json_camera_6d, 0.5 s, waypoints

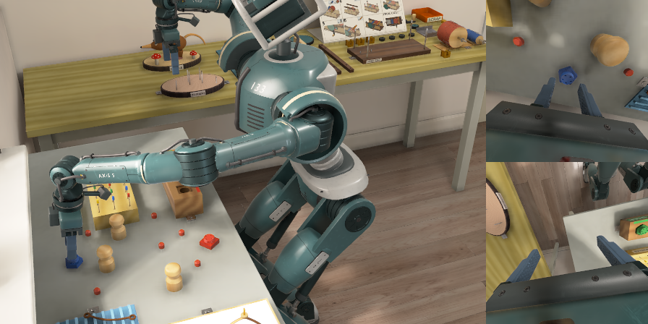R -227 -311 1894, 2 85 53, 32 49 -81, 110. L -411 203 1428, -11 86 49, 34 50 -80, 44. Base. Camera 970, -2 -85 -53
{"right": {"position": [-0.227, -0.311, 1.894], "rotation": [0.945, -0.191, 0.264, 0.325, 0.493, -0.807], "gripper": 0.110}, "left": {"position": [-0.411, 0.203, 1.428], "rotation": [0.936, -0.078, 0.344, 0.335, 0.496, -0.801], "gripper": 0.044}, "base": [0.000, 0.000, 0.000]}

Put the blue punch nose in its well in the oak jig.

{"right": {"position": [-0.227, -0.311, 1.894], "rotation": [0.945, -0.191, 0.264, 0.325, 0.493, -0.807], "gripper": 0.110}, "left": {"position": [-0.410, 0.224, 1.441], "rotation": [0.936, -0.079, 0.343, 0.335, 0.496, -0.801], "gripper": 0.044}, "base": [0.000, 0.000, 0.000]}
